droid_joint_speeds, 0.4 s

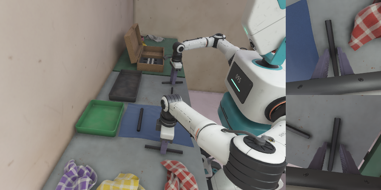R joints 113 86 -117 114 90 -85 14, 365 -425 16, 0 0 -100, 24 -97 0, 36. L joints 106 41 -113 111 -83 75 -116, 422 173 16, 0 1 -100, 4 100 0, 24. Torso joints 268. Base. Camera 484 626 624, 7 -81 -58, -99 -12 4

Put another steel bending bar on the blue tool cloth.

[0.00, 0.00, 0.00, 0.00, 0.00, 0.00, 0.00, 0.80, 0.00, 0.00, 0.00, 0.00, 0.00, 0.00, 0.00, 0.82, 0.000, 0.000, 0.000, 0.000]
